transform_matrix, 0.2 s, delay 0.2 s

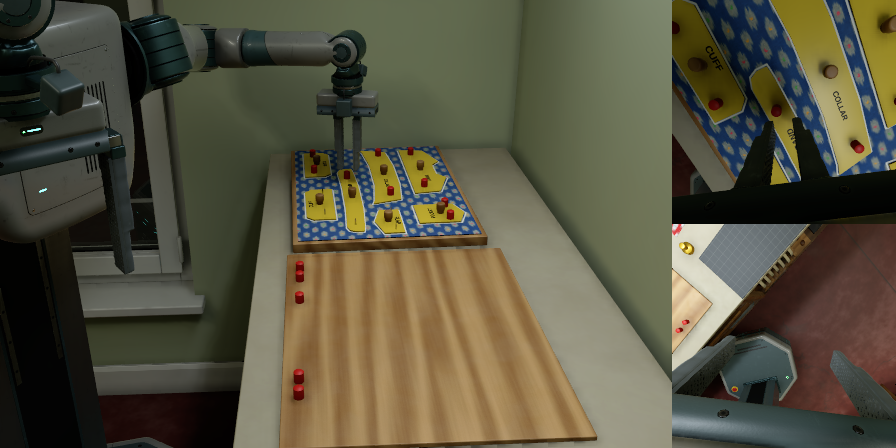R 433 -301 331, 0 0 -100, -38 -93 0, 128. L 178 708 69, 0 0 -100, 96 30 0, 24. Base. Camera 982 -707 677, -46 78 -42, 86 50 -2
right matrix: 0.925 -0.379 0.001 0.433 -0.379 -0.925 -0.003 -0.301 0.002 0.003 -1.000 0.331; gripper: 0.128
left matrix: -0.295 0.955 0.004 0.178 0.955 0.295 0.002 0.708 0.001 0.004 -1.000 0.069; gripper: 0.024
base: 0.000 0.000 0.000

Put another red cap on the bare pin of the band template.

right matrix: 0.925 -0.380 0.001 0.433 -0.380 -0.925 -0.002 -0.302 0.001 0.001 -1.000 0.331
left matrix: -0.117 0.993 0.004 0.256 0.993 0.117 -0.003 0.607 -0.003 0.003 -1.000 0.078
